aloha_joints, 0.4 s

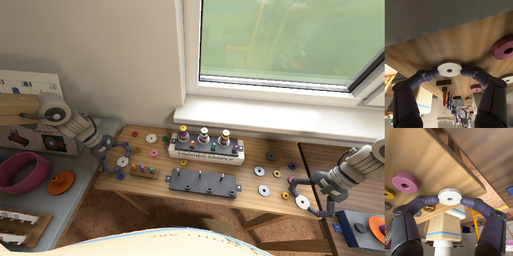R joints 88 58 -124 99 -53 17 -91, 266 -347 1, -26 31 -91, -77 -64 0, 39, tips 0 -26 130, 0 29 130. L joints 87 56 -122 95 -43 16 -64, 331 317 1, -9 -40 -91, 97 -22 0, 39, tips 0 29 130, 0 -26 129. Torso joints 462. Base. Camera 98 9 583, 61 8 -79, 12 -99 0
[1.521, 0.981, -2.136, 1.663, -0.758, 0.277, -1.117, 0.31, 0.000, 0.029, 0.130, 0.000, -0.026, 0.129, 1.542, 1.018, -2.172, 1.726, -0.933, 0.293, -1.589, 0.31, 0.000, -0.026, 0.130, 0.000, 0.029, 0.130, 0.462, 0.000, 0.000, 0.000]

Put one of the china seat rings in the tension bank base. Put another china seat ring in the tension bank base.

[1.625, 1.053, -2.098, 1.785, -0.858, 0.268, -1.032, 0.18, 0.000, 0.013, 0.122, 0.000, -0.003, 0.120, 1.601, 1.056, -2.109, 1.863, -0.981, 0.264, -1.402, 0.19, 0.000, -0.012, 0.124, 0.000, 0.009, 0.122, 0.462, 0.000, 0.000, 0.000]
